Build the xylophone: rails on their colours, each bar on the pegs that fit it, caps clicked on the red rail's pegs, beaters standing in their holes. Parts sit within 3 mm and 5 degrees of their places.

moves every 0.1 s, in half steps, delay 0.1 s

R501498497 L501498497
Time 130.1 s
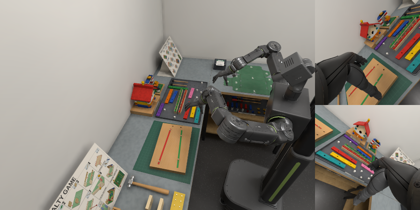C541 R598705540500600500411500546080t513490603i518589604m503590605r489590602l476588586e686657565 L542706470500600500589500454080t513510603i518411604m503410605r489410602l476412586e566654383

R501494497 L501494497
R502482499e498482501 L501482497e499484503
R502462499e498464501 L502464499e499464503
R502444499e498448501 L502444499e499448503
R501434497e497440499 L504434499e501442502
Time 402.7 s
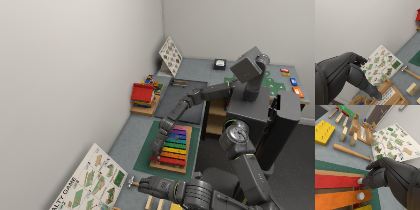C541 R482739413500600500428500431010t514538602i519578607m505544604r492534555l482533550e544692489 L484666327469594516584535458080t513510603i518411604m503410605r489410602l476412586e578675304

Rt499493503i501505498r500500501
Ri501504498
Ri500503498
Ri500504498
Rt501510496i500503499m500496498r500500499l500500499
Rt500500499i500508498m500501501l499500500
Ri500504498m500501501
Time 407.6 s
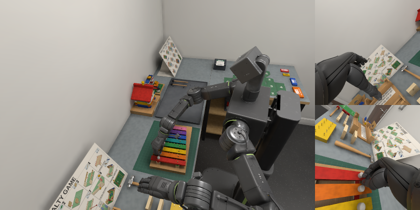C541 R484740419500600500428500431003t512531604i520547606m506548606r492534555l482533550e546694495 L484666327469594516584535458080t513510603i518411604m503410605r489410602l476412586e578675304

R509512523
R504516509
R504516502
R503516500
R504520502
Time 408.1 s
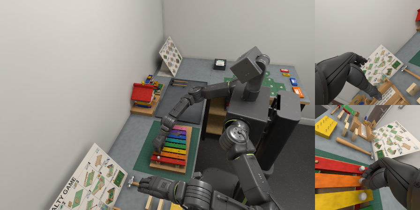C541 R485742422500600500428500431002t512531604i520547606m506546604r492534555l482533550e548695497 L484666327469594516584535458080t513510603i518411604m503410605r489410602l476412586e578675304

R504520502m500502501
Rm500502502
R504502505m500503503e498494501
R504486505t501503499i500499499m500503502e496486505
R507480520t501508497i499496498m500500501r500500499l500500499
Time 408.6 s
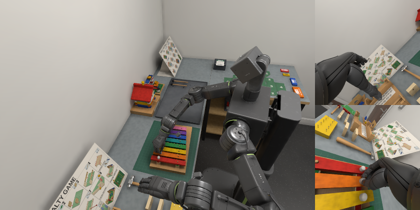C541 R485742422500600500428500431002t512531604i519547605m505547604r492534555l482533550e547694497 L484666327469594516584535458080t513510603i518411604m503410605r489410602l476412586e578675304

R513480535t500500501i500501500m500501501r500500501l499500500
R517484547t500498501m500500501l500500501
R518494551i501502501r500500501l500500501
R514498539
hold
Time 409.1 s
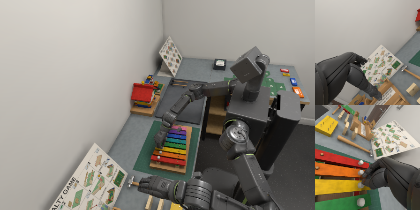C541 R488740430500600500428500431002t513532604i520547605m505548605r492534556l482533551e550694505 L485666327469594516584535458080t513510603i518411604m503410605r489410602l476412586e578675304

hold
hold
hold
hold
R504506502498500501500
R504512502
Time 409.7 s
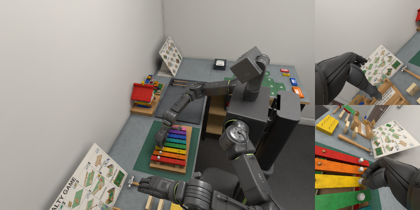C541 R488740431500600500428500431003t513532604i520547605m505548605r492534556l482533551e551694506 L484666327469594516584535458080t513510603i518411604m503410605r489410602l476412586e578675304

R504518502
R504518502
R504518502
R504520502
hold
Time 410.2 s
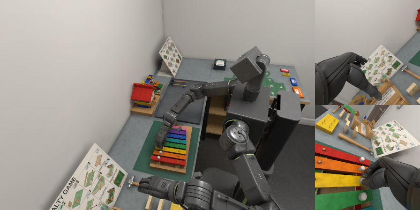C541 R488743431499600499428499431002t513532604i520547605m505547604r492534556l482533551e551695506 L485666327469594516584535458080t513510603i518411604m503410605r489410602l476412586e578675304

hold
R505500504m500501503
R505486506m500502503
R509480523m500502503
R514480539m500501502
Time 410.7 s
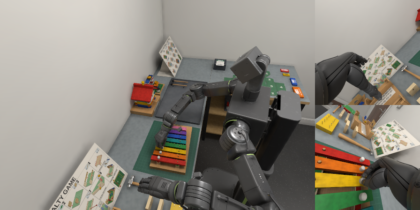C541 R488742431499600500428499431003t513532604i520547605m505547605r492534556l482533551e551695506 L484666327469594516584535458080t513510603i518411604m503410605r489410602l476412586e578675304

R518488549m500499500
R518496549m500499499e521492539
R515500534
R509500519
hold
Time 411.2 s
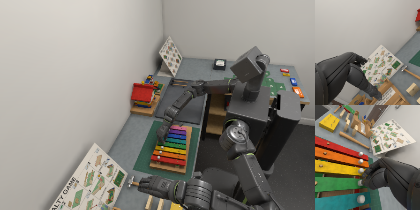C541 R491740439499600500428499431003t513532604i520547605m505547606r492534556l482533551e555694514 L485666327469594516584535458080t513510603i518411604m503410605r489410602l476412586e578675304

hold
hold
hold
R502504503
R502512503
R502516503
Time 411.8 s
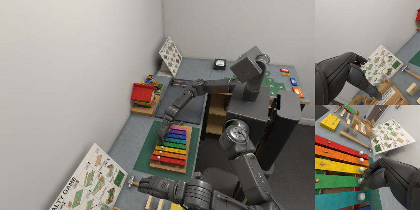C541 R491740440500600500428500431003t513532604i520547605m505547605r492534556l482533551e555693514 L484666327469594516584535458080t513510603i518411604m503410605r489410602l476412586e578675304

R503516500
R503516500
R503520500
R504518502500500497500
R507514502
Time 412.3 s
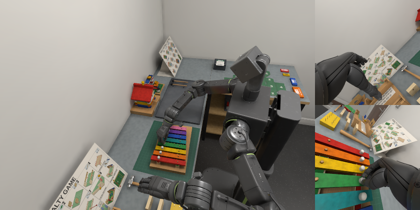C541 R491743440499600499428499431002t513531604i520547605m505545603r492534556l482533551e556695514 L485666327469594516584535458080t513510603i518411604m503410605r489410602l476412586e578675304

R505498504m501503503
R506484505m501503504
R511480522
R516480538
R518488549m500499499
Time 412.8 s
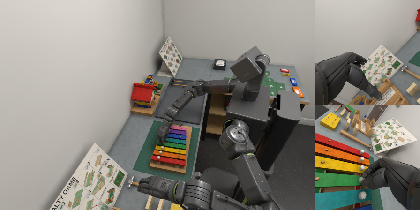C541 R491741442500600500428500431003t513531604i520547605m506549607r492534556l482533551e557694516 L484667327469594516584535458080t513510603i518411604m503410605r489410602l476412586e578675304

R518496549
R513500535
hold
hold
hold
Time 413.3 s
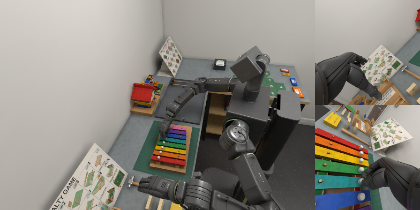C541 R494740449500600500428500431003t513531604i520547605m506547605r492534556l482533551e560693521 L484666327469594516584535458080t513510603i518411604m503410605r489410602l476412586e578675304

hold
hold
R502504503
R501510502501500502500
R501516502
R503516500
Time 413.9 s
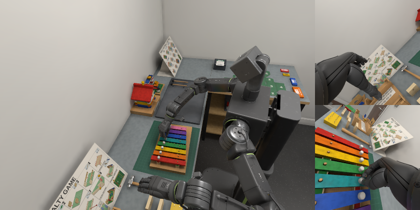C541 R494741449500600500428500431003t513531604i520547605m506547605r492534556l482533551e560694521 L484666327469594516584535458080t513510603i518411604m503410605r489410602l476412586e578675304

R503516500
R504520502m500501501
R504518502
R504512502m500503503
R505498504
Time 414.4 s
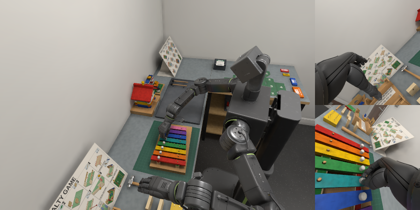C541 R493743449499600500428499431002t513531604i520547605m505545603r492534556l482533551e561695520 L485666327469594516584535458080t513510603i518411604m503410605r489410602l476412586e578675304

R506484505m500504504e498486507
R511480522m500504504e507482520
R514480539m500503502
R518488549m500500499
R518494549m500498498
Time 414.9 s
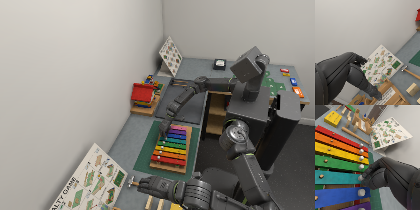C541 R494741452500600500428500431004t513531604i520547605m505549607r492534556l482533551e562693523 L484666327469594516584535458080t513510603i518411604m503410605r489410602l476412586e578675304

R513498535
hold
hold
hold
hold
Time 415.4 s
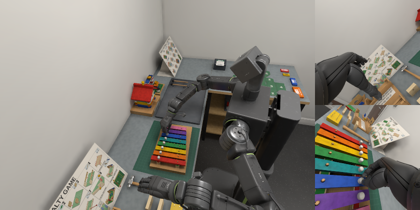C541 R497740458500600500428500431003t513532604i520547605m505547605r492534556l482533551e566692527 L484666327469594516584535458080t513510603i518411604m503410605r489410602l476412586e578675304

hold
R503506500
R503514500
R503518500498500501500
R503518500
R503518500
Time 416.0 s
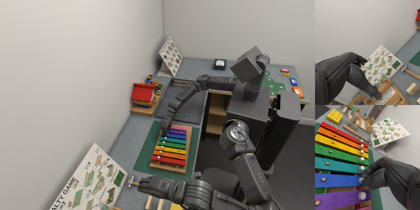C541 R497742458500600500428500431003t513532604i520547605m505547605r492534556l482533551e566693527 L484666327469594516584535458080t513510603i518411604m503410605r489410602l476412586e578675304

R504520502
R504518502m500502502
R505514504m500503503
R505500504m500504504
R506486505
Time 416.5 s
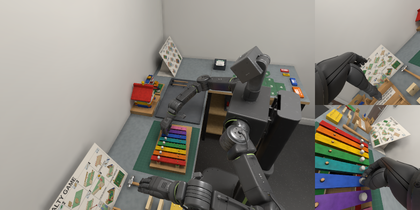C541 R496743458499600499428499431002t513531604i520547605m505545603r492534556l482533551e566694527 L485666327469594516584535458080t513510603i518411604m503410605r489410602l476412586e578675304

R511480522m501504504
R514480539m501503503
R518486549m501500500
R518496549m500498499
R513500535m499498498
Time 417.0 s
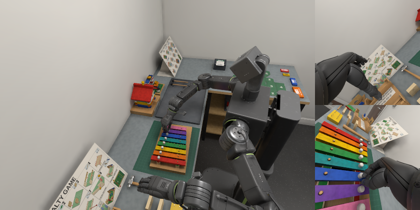C541 R498740463499600500428499431004t513531604i520547605m506549607r492534556l482533551e569692531 L484666327469594516584535458080t513510603i518411604m503410605r489410602l476412586e578675304

hold
R503500508
hold
hold
hold
R503506500
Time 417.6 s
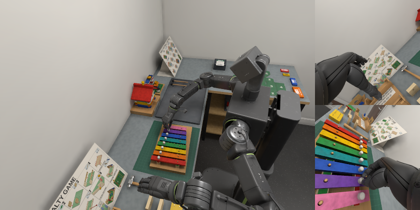C541 R499740467500600500428499431003t513532604i520547605m505547605r492534556l482533551e572692533 L484666327469594516584535458080t513510603i518411604m503410605r489410602l476412586e578675304

R503512500502500499500
R503516500
R503516500
R503518500
R503520500
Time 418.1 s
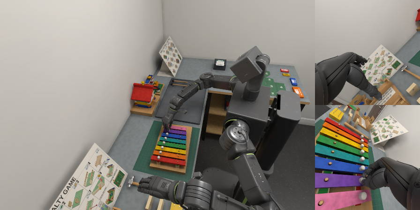C541 R499742467500600500428500431002t513532604i520547605m505545604r492534556l482533551e572692532 L484666327469594516584535458080t513510603i518411604m503410605r489410602l476412586e578675304

Rm501503503
R504512502m501505504
R504498502m501507505e500492503
R506484505m501508505e500484507
R510478520m501508505
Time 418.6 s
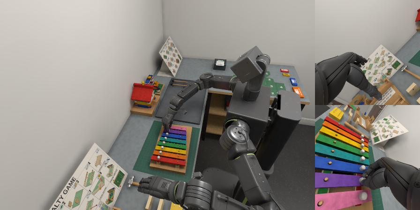C541 R499743467500600500428500431001t513531604i520547606m505544603r492534556l482533551e572693532 L484666327469594516584535458080t513510603i518411604m503410605r489410602l476412586e578675304

R514480537m501507504
R518486549m499500500
R519494550m499497498
R514500537
hold
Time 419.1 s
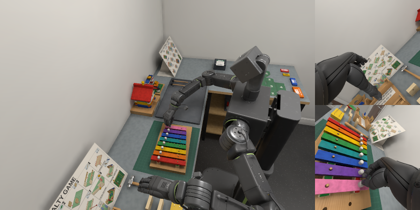C541 R502740475500600500428500431004t513531604i520547605m505549606r492534556l482533551e576690536 L485666327469594516584535458080t513510603i518411604m503410605r489410602l476412586e578675304

hold
Rm500499500
hold
hold
R497498482
R490498463
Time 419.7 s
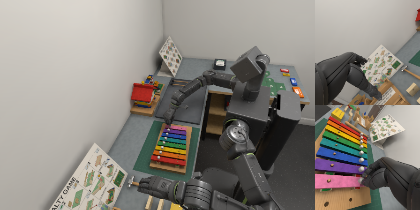C541 R502740476500600500428500431003t513531604i520547605m505547605r492534556l482533551e577690537 L484666327469594516584535458080t513510603i518411604m503410605r489410602l476412586e578675304

R485498449498500501500
R486500451
R492506466
R497512482
R502516496
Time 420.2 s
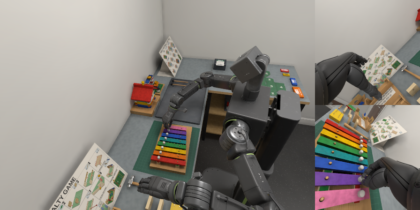C541 R500740468500600500428500431003t513531604i520547605m505547605r492534556l482533551e572691533 L484666327469594516584535458080t513510603i518411604m503410605r489410602l476412586e578675304

R503520500
R501522502
R503526500
R504524502m501502502
R505520504m501504503
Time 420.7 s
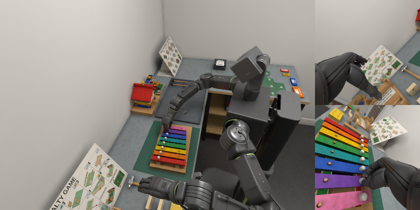C541 R499743467499600500428499431002t513531604i520547605m505544602r492534556l482533551e572693532 L485666326469594516584535458080t513510603i518411604m503410605r489410602l476412586e578675304

R505502504m501505504
R505484504m501506505
R505480504t500504499i499498499m500504503r500500499l500500499
R504484502t500509497i499496498m500499500r500500498l500500498
Rt499500500i500501500m500499499r500500499l501500500
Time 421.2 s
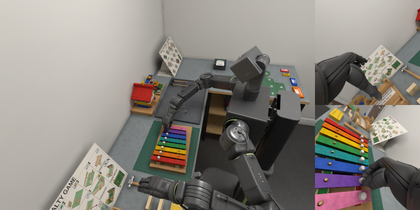C541 R499742467500600500428500431003t513532604i520547605m506548606r492534556l482533550e572692533 L484667327469594515584535458080t513510603i518411604m503410605r489410602l476412586e578675304

Rt500497501i501502501m500499500
Rr500500501l500500501
hold
R501502502
R503506500
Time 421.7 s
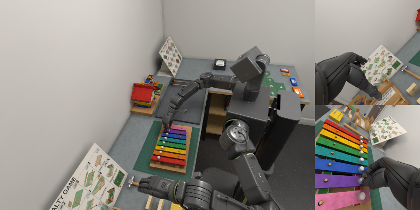C541 R499741467500600500428500431003t513531604i520547606m505547605r492534555l482533550e572692533 L484666327469594516584535458080t513510603i518411604m503410605r489410602l476412586e578675304

R503512500
R503518500e498502497
R503524500
R503530500502500499500
R504532502m500502502
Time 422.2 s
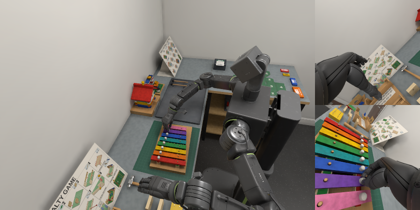C541 R499743467499600500428499431002t513531605i520547606m505544603r492534555l482533550e572692532 L485666327469594516584535458080t513510603i518411604m503410605r489410602l476412586e578675304

R505530504t500501500
R505528504504500495500m500505505
R504528505507500490500t500503500m500506506
R504528505503500488500m501507506
R503528508493502490500t500504499m501508507
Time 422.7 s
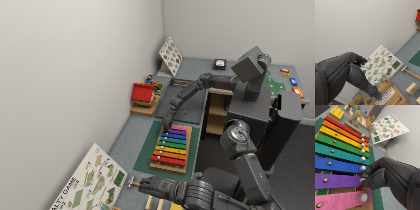C541 R499743467501600502428502431003t512529605i520547606m505544601r492534555l482533550e570692531 L485666326469594516584535458080t513510603i518411604m503410605r489410602l476412586e578675304

R506528508484502499500m501509508
R508528507487500509500m501510508
R509528506498500514500t500505499
R508530504513500511500m501512508
R507530502516500501500t500505499
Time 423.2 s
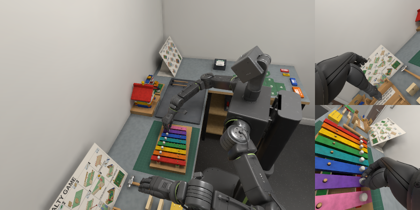C541 R499743467495600498428496431002t513531605i520547606m505544603r492534555l482533550e573693533 L485666327469594516584535458080t513510603i518411604m503410605r489410602l476412586e578675304

R504530502506500491500m501512509
R504518505498500487500m501513509
R504494505
R505484506
R505486504t500502499m501514506
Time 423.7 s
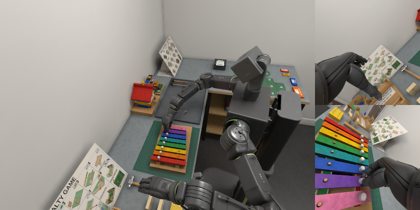C541 R499742467500600500428500431000t513534604i520547606m505546606r492534555l482533550e572692532 L485666327469594516584535458080t513510603i518411604m503410605r489410602l476412586e578675304

Rt500498500
Rm500495496
Rt500497501m499490495
Rm499491495
Rm498499497
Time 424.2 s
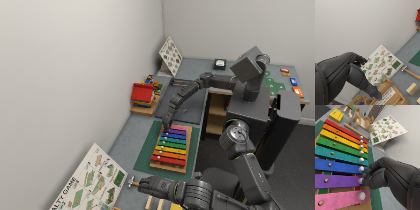C541 R500740467501600500428501431004t513532604i520547606m506550607r492534555l482533550e572691533 L484666327469594516584535458080t513510603i518411604m503410605r489410602l476412586e578675304

R501500502m498499499
hold
hold
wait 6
R504504499498500501500
R504510499
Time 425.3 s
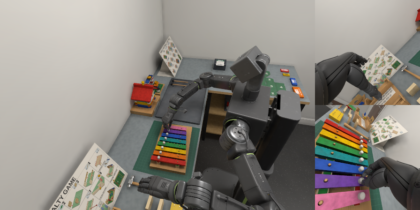C541 R499741467501600500428500431003t513531605i520547606m503548606r492534555l482533550e572692533 L484666327469594516584535458080t513510603i518411604m503410605r489410602l476412586e578675304

R504514499500500503500
R503516500
R503518500
R504520502
R503514500
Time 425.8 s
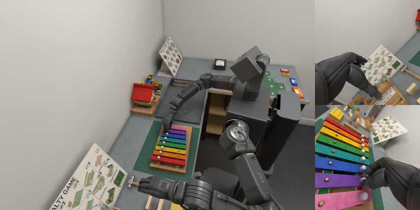C541 R500743467499600500428499431004t512531605i520548606m503548606r492534555l482533550e572693532 L485666327469594516584535458080t513510603i518411604m503410605r489410602l476412586e578675304

Rm500499499
hold
R501512502m501498498
Rm501497499
hold
hold
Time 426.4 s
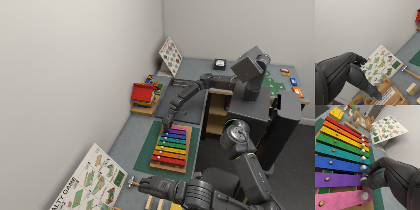C541 R500744467499600500428499431005t512531605i521548606m504549605r492534555l482533550e572693532 L485666327469594516584535458080t513510603i518411604m503410605r489410602l476412586e578675304

R503518500504500492500
R502524499509500486500
R502518499514500482500m499499500e467488479
R502512499515500484500m499498500e465482479
R503510500513500488500m498497500e475484486
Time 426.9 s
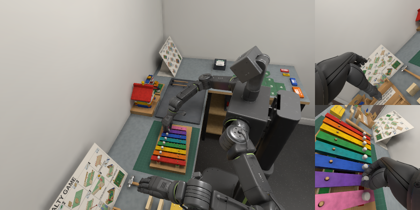C541 R499746467506600505428508431008t513528606i520548606m503549605r492534555l482533550e568692530 L484666327469594516584535458080t513510603i518411604m503410605r489410602l476412586e578675304

R504510502i500501500e485494489
Rm500497499e496502495
Ri501502501m502498499
Rm503499499
hold
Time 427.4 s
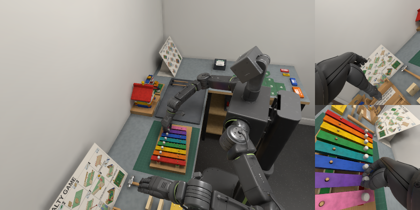C541 R499746467510599509428513432007t513527606i520547605m502547605r492534555l482533550e566691528 L485666327469594516584535458080t513510603i518411604m503410605r489410602l476412586e578675304

Ri500502501m503499499
R501500502500500500500t500505499i500503501m501498499
Rm500497498
R501500502m498495498
Rm497494498
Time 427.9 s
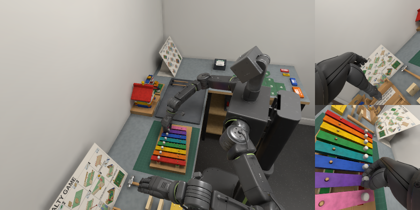C541 R499746467510599509428513432008t512527606i520548606m505549605r492534555l482533550e566691528 L484666327469594516584535458080t513510603i518411604m503410605r489410602l476412586e578675304

hold
hold
R506500501
R507500502
R507500502503500500500m502503501
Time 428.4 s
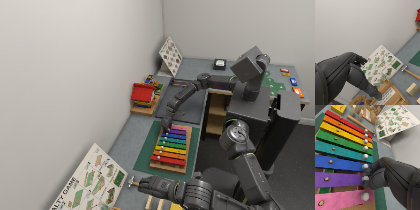C541 R499746467510599509428513432007t512528606i520549606m502546605r492534555l482533550e566691529 L484666327469594516584535458080t513510603i518411604m503410605r489410602l476412586e578675304

Rm503504501
Rm503504501
Ri500499500m503501500
Rm501497500
R503502500m500494499
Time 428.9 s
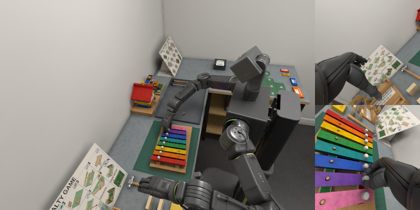C541 R499745467510599510428514432009t512529605i521550606m505552606r492534555l482533550e566690529 L484666327469594516584535458080t513510603i518411604m503410605r489410602l476412586e578675304

Rt499486499i501509500m501507500
Rt499482498i500509500m501509499
Rt500483497m501509498
Rt499491499i501512500m500509498
Rt500500501i502512502m499506500
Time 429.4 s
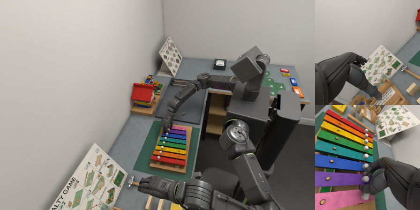C541 R500745467510599510428514432028t511515604i520554606m506558605r492534555l482533550e566690529 L485666327469594516584535458080t513510603i518411604m503410605r489410602l476412586e578675304

Rt500504501i502508501m499500501
Rt500505501i501502501m499493502
Ri501499501m499491502
Ri501494501m499491502
Rt500501500i500492500m499492501
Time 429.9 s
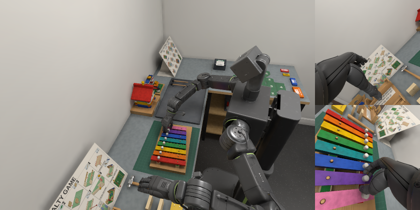C541 R499746467510599510428514432027t511516605i521559607m505555606r492534555l482533550e566690529 L484666327469594516584535458080t513510603i518411604m503410605r489410602l476412586e578675304

Ri499491498m500497501
Ri499498499m501504501
Ri500503499m502511500
Ri499507500m503509499
Ri499509499m503509498
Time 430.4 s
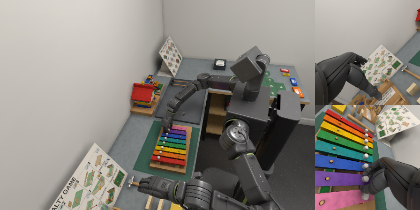C541 R499746467510599510428514432023t511517605i521553606m505554606r492534555l482533550e566690529 L484666327469594515584535458080t513510603i518411604m503410605r489410602l476412586e578675304

R503498500i499506500m502511499
R503486500i500500501m500510500
R503474500497500502500i501497501m497506503
R504470502490500507500i502494501m497497503
R505474504485500513500t500502500i499499499m498493501
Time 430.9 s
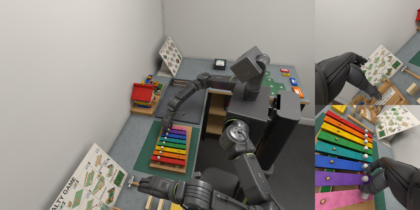C541 R500744467510599510428514432032t511517605i521558607m507566605r492534555l482533550e566690529 L484666327469594516584535458080t513510603i518411604m503410605r489410602l476412586e578675304

R506482505483500515500i498502499m499493499
R506488505487500512500t500502500i497505499
R505494504491500509500i498503499
Rt500501500m499499499
hold
